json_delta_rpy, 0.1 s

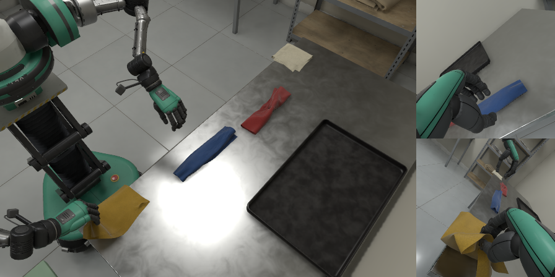R 509 -108 103, 0 26 -97, -6 96 26, 0, tips 17 46 121, 23 58 126, 4 55 125, -13 51 122, -28 53 110. L 475 280 166, 17 -1 -98, -98 1 -17, 33, tips 15 -23 124, 21 -71 125, 4 -71 125, -13 -71 122, -28 -73 110. Base. Camera 1024 -128 1042, -39 42 -82, 74 67 0

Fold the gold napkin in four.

{"right": {"position": {"x": -1.4, "y": 8.0, "z": 1.5}, "rotation": {"roll": -2.4, "pitch": -0.1, "yaw": -0.1}}}
